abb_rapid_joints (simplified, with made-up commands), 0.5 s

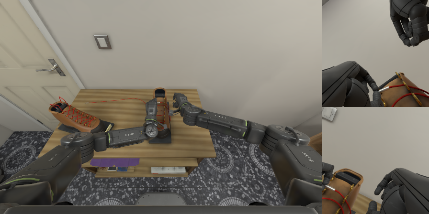R joints 53 38 -82 103 -10 -52 102, 597 -73 205, 48 30 -83, 88 -8 48, 6, tips 14 26 91, 15 53 92, 6 37 62, -8 34 56, -18 33 50. L joints 46 20 -91 79 -58 -69 122, 612 30 179, 88 -10 -47, -48 -4 -88, 0, tips 14 -32 90, 16 -44 92, 6 -36 57, -8 -35 51, -18 -34 46. Torso joints 848. Base. Head 0 50. Camera 132 -1 714, 64 0 -77, 0 -100 0
T_ROB_R: MoveAbsJ [53.4,38.3,-81.6,102.7,-9.7,-52.1,101.9], v10, fine, tool0;
T_ROB_R: g_MoveTo 5.9;
T_ROB_R: Set_thumb [14.3,26.4,90.5];
T_ROB_R: Set_index [14.7,53.1,91.6];
T_ROB_R: Set_middle [5.7,36.8,61.9];
T_ROB_R: Set_ring [-8.2,34.0,55.6];
T_ROB_R: Set_little [-17.7,32.5,49.9];
T_ROB_L: MoveAbsJ [46.4,20.4,-91.0,79.0,-58.4,-69.5,122.1], v10, fine, tool0;
T_ROB_L: g_MoveTo 0.0;
T_ROB_L: Set_thumb [14.4,-31.8,90.3];
T_ROB_L: Set_index [15.8,-43.5,91.9];
T_ROB_L: Set_middle [5.6,-36.3,57.4];
T_ROB_L: Set_ring [-8.1,-34.7,50.8];
T_ROB_L: Set_little [-18.0,-33.6,46.4];
Set_torso [848.4];
Set_base [0.0,0.0,0.0];
Set_head [0.1,50.1];

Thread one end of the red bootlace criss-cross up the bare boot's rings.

T_ROB_R: MoveAbsJ [62.2,44.8,-82.8,106.0,17.1,-44.4,94.7], v80, fine, tool0;
T_ROB_R: g_MoveTo 6.1;
T_ROB_R: Set_thumb [14.2,26.5,90.5];
T_ROB_R: Set_index [14.6,53.1,91.6];
T_ROB_R: Set_middle [5.7,36.9,62.0];
T_ROB_R: Set_ring [-8.2,34.1,55.0];
T_ROB_R: Set_little [-17.5,32.5,49.6];
T_ROB_L: MoveAbsJ [39.6,22.0,-79.4,89.1,-55.7,-73.0,95.0], v100, fine, tool0;
T_ROB_L: g_MoveTo 0.5;
T_ROB_L: Set_thumb [14.6,-33.7,88.6];
T_ROB_L: Set_index [16.1,-41.3,90.7];
T_ROB_L: Set_middle [5.5,-36.3,57.7];
T_ROB_L: Set_ring [-8.2,-34.8,50.5];
T_ROB_L: Set_little [-17.8,-33.6,46.4];
Set_head [0.0,50.0];
